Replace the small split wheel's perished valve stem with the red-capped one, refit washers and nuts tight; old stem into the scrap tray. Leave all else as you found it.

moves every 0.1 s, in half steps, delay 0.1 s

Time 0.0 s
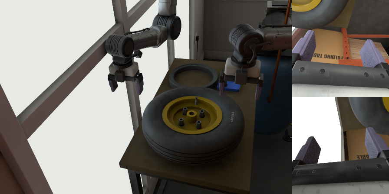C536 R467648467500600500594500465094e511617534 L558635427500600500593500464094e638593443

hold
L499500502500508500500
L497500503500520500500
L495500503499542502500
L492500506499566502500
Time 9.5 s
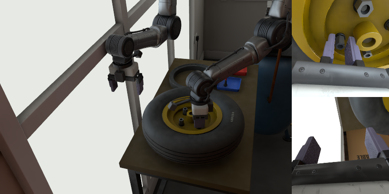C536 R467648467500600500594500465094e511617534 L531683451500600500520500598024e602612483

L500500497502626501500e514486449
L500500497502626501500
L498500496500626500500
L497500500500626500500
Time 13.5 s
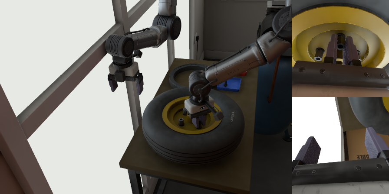C536 R467648467500600500594500465094e511617534 L531683451500600500410500456016e599592449

L500500500500376500500
L500500500500376500500e513522522
L500500500500374500500
L500500500500374500500
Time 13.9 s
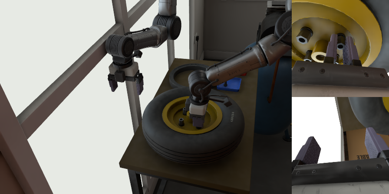C536 R467648467500600500594500465094e511617534 L531683451500600500477500403016e602597453

L500500500500374500500
L500500500500374500500e509522529
L500500500500374500500
L500500500500374500500
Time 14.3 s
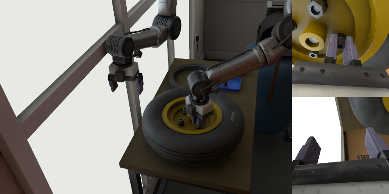C536 R467648467500600500594500465094e511618534 L531683451500600500562500421016e604602459

L500500500500374500500
L500500500500376500500e503518537
L500500500500376500500
L500500500500374500500
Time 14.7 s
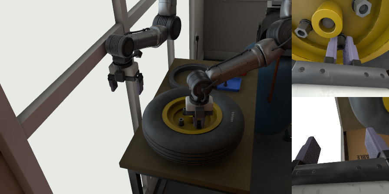C536 R466648467500600500594500465094e511618534 L531683451500600500600500498016e605606467

L500500500500374500500e496516541
L500500500500374500500
L502500501500374500500
L502500501500374500500
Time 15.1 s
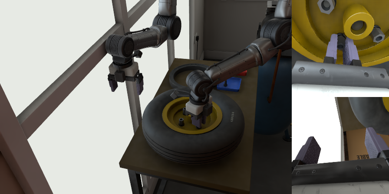C536 R466648467500600500594500465094e511617534 L531683451500600500564500577016e604610475

L502500501500376500500e486508541
L503500500500384500500
L503500500500424500500
hold
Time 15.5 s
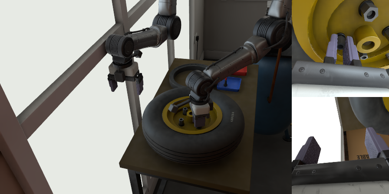C536 R466648467500600500594500465094e511617534 L531683451500600500485500599016e601612484

hold
L503500500500500500500
hold
hold
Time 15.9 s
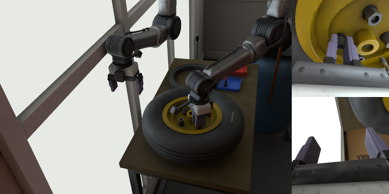C536 R466648467500600500594500465094e511617534 L531683451500600500479500598016e600612486

hold
L503500500500502500510
L503500500500502500508
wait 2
L497500500500510500500
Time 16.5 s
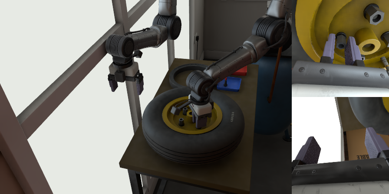C536 R467648467500600500594500465094e511617534 L531683451500600500479500598024e601612486

L497500500500552500500
L501500498500596500500
L504500495500620500500e522492450
L503500497500626500500
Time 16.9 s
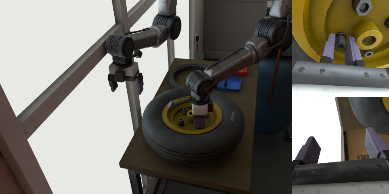C536 R467648467500600500594500465094e511617534 L531683451500600500524500597024e602612483

L500500497502628501500
L498500499502626501500
L497498497500626500500e505480451
L498500499500626500500
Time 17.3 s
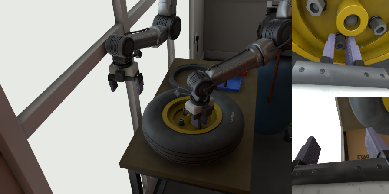C536 R466648467500600500594500465094e511617534 L531683450500600500591500542024e605609473

L497500500500626500500
L497500503500626500500
L497498503500626500500e495478459
L499498502500626500500
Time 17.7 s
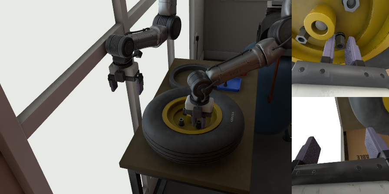C536 R467648467500600500594500465094e511617534 L531683451500600500589500455024e605605465

L502500501500626500500
L503500503501626498500
L503500503501626498500e490474465
L501500498500626500500
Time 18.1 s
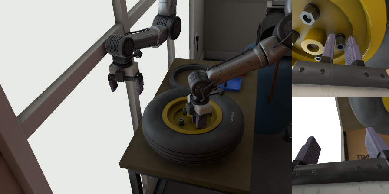C536 R467648467500600500594500465094e511617534 L531683451500600500520500402024e604601458

L503500497500626500500
L501500498500626500500
L498498499500626500500
L497498497500626500500e481472476
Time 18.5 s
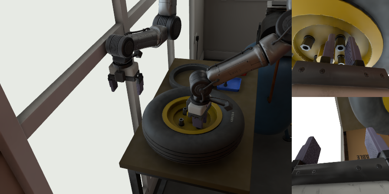C536 R467648467500600500594500465094e511617534 L531683451500600500436500423024e602596451

L497500497500626500500
L496500499500626500500
L497500503500626500500
L497500503500626500500e479474485
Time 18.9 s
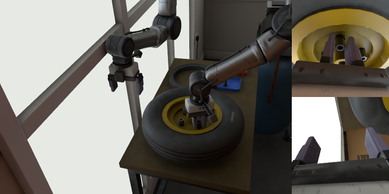C536 R467648467500600500594500465094e511617534 L531683450500600500400500502024e598590447

L500500503500626500500
L502498501500626500500
L500500503500626500500
L500500503500618500476
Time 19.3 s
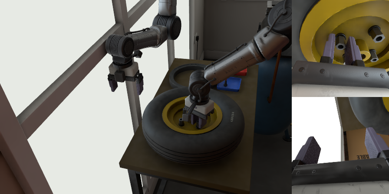C536 R467648467500600500594500465094e511617534 L531683451500600500439500579024e595586444

L499500502500578500500
hold
L501500498
hold
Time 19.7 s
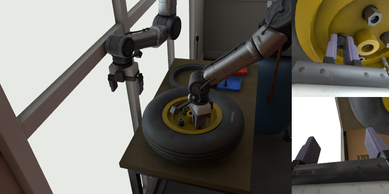C536 R467648467500600500594500465094e511617534 L531683451500600500480500598016e593584443

hold
L502500501500492500500
L502500501501450498500e503504503
L502500501501404498500
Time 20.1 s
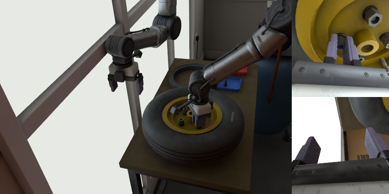C536 R466648467500600500594500465094e511617534 L531683451500600500475500597016e593584443

L502500501500380500500
L502500501500374500500
L502500501501374498500e515520510
L502500501503374500500
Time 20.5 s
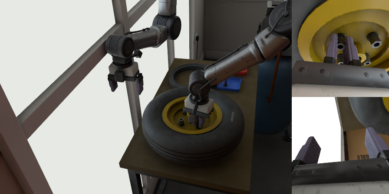C536 R466648467500600500594500465094e511617534 L531683451500600500411500546016e596587445

L502500501502374501500
L502500501500372500500
L502500501501372498500e514522520
L500500500502374501500
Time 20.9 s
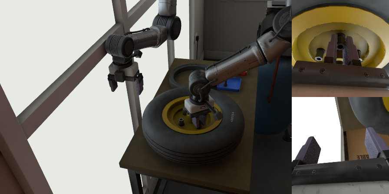C536 R466648467500600500594500465094e511618534 L531683451500600499409500459016e599592448

L500500500502374501500
L500500500502374501500
L500500500500372500500e513522524
L500500500502374501500
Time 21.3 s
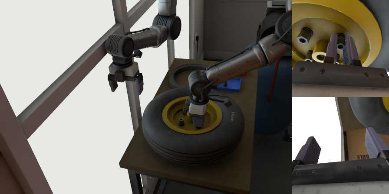C536 R466648467500600500594500465094e511617534 L531683451500600500475500403016e602597453

L500500500502374501500
L500500500500374500500
L500500500500374500500e508522531
L500500500500374500500
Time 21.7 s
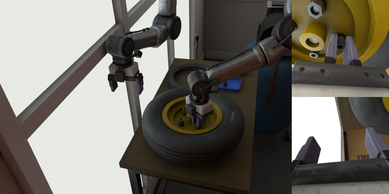C536 R467648467500600500594500465094e511617534 L531683451500600500560500420016e604602459

L500500500500374500500
L500500500500374500500
L500500500500374500500e502518538
L500500500500374500500
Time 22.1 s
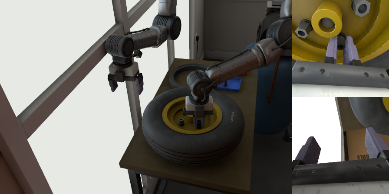C536 R466648467500600500594500465094e511618534 L531683451500600500600500497016e605606467

L501500498500374500500
L501500498500374500500
L501498498500374500500e492512543
L503496500500374500500
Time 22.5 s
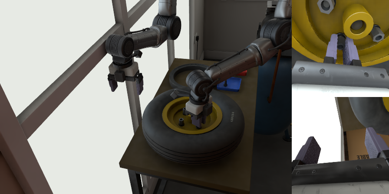C536 R466648467500600500594500465094e511618534 L531683451500600500573500569016e604610476

L503494500500374500500
L503492500500382500500e488508542
L503492500500422500500e492504525
hold
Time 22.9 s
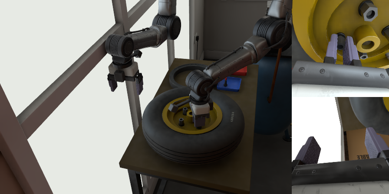C536 R466648467500600500594500465094e511617534 L531683451500600500485500599016e601612485

hold
hold
L503496500
L503500500500502500510
L503500500500502500508
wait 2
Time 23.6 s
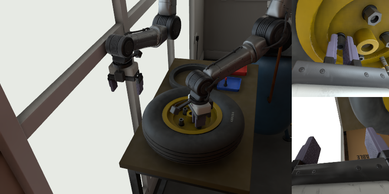C536 R466648467500600500594500465094e511617534 L531683451500600500479500598018e601612486

L499500502500510500500
L497500500500550500500
L501500498500596500500
L503498497500620500500e522492450
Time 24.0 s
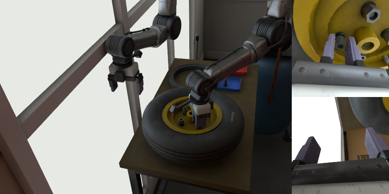C536 R466648467500600500594500465094e511617534 L531683451500600500493500600024e601612485

L503498497500626500500
L500500497500626500500
L497500497502626501500
L497500497502626501500e505480451
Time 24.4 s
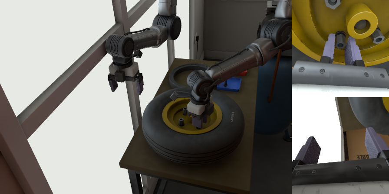C536 R467648467500600500594500465094e511617534 L531683450500600500572500570024e605610475

L497498497500626500500
L497500500500626500500
L497500503500626500500
L500500503500626500500e498478459
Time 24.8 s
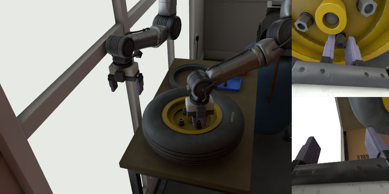C536 R467648467500600500594500465094e511617534 L531683450500600500599500487024e605606466

L500498503500626500500
L502498501500626500500
L502500504500626500500
L503500500500626500500e490474465
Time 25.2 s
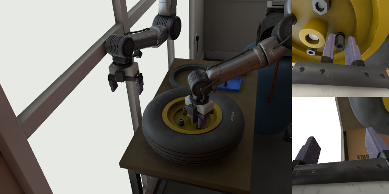C536 R466648467500600500594500465094e511617534 L531683451500600500552500414024e605602459

L501500498500626500500
L501498496500626500500
L501500498500626500500
L498500499500626500500
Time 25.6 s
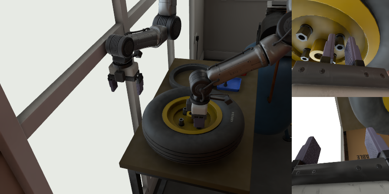C536 R466648467500600500594500465094e511617534 L531683450500600500466500406024e603596452

L497500497500626500500e478472476
L496498499500626500500
L498498499500628500500
L499500502500626500500
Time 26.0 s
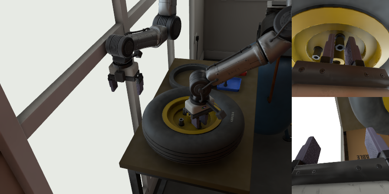C536 R466648467500600500594500465094e511617534 L531683450500600500405500468024e599591447

L497500503500626500500
L497500503500626500500e478476486
L500500503500626500500
L502500501500626500500
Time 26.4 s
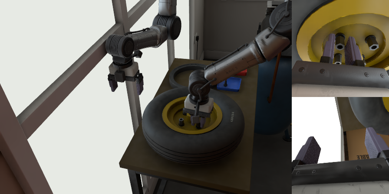C536 R466648467500600500594500465094e511617534 L531683451500600500416500555024e595587445

L500500503500618500476
L500500503500576500500
L500498500500530500500
L501500498500506500500
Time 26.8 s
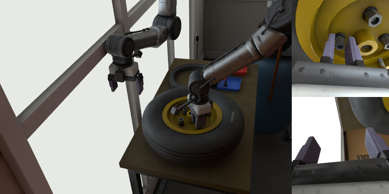C536 R466648467500600500594500465094e511618534 L531683451500600500477500597024e592583443

hold
hold
L502500501500490500500
L502500501500450500500e503504503
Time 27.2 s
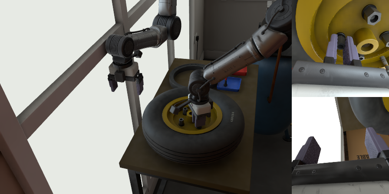C536 R467648467500600500594500465094e511618534 L531683451500600500480500598016e592583443

L502500501500404500500
L502500501500378500500
L502500501500372500500
L502500501500372500500e517520511
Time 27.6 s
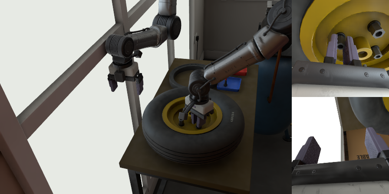C536 R466648467500600500594500465094e511617534 L531682451500600500431500573016e595585444

L502500501500372500500
L502500501500374500500
L502500501500374500500
L502500501500372500500e515524516
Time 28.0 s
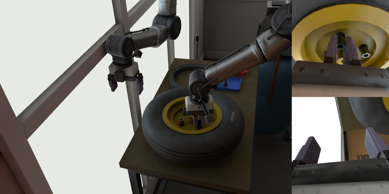C536 R466648467500600500594500465094e511617534 L531682451500600500400500492016e598590447

L500500500500372500500
L500500500500374500500
L500500500500374500500
L500500500502374501500
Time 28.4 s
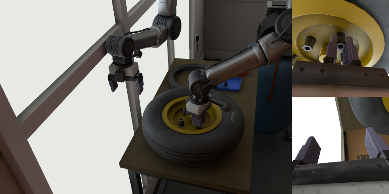C536 R467648467500600500594500465094e511618534 L531682451500600500445500417016e602595451

L500500500502374501500e512522526
L500500500500374500500
L500500500500374500500
L500500500500374500500
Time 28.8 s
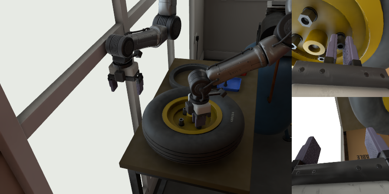C536 R466648467500600500594500465094e511617534 L531682451500600500530500405016e604600457

L500500500500374500500e507522532
L500500500500374500500
L500500500500374500500
L500500500500374500500
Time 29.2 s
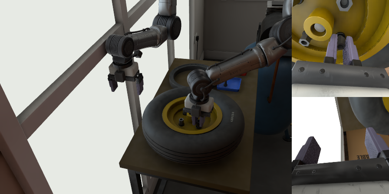C536 R467648467500600500594500465094e511618534 L531682451500600500593500464016e605605464

L500500500500374500500e497518540
L501500498500374500500
L501500498500374500500
L501498498500374500500e492514543
